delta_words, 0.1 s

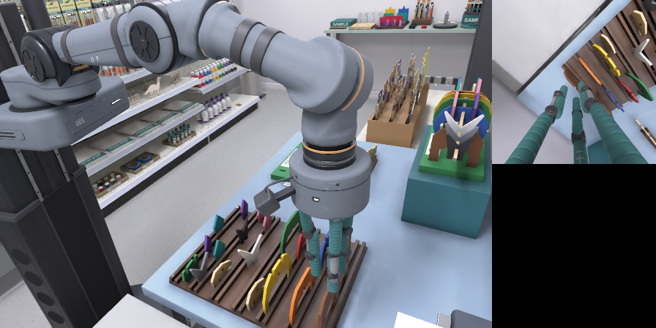R 89 410 368, 3 100 -2, -87 3 50, 28. Base. Camera 1342, -5 49 87, 100 9 0

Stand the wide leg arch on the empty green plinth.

R down 5 tipaway 0
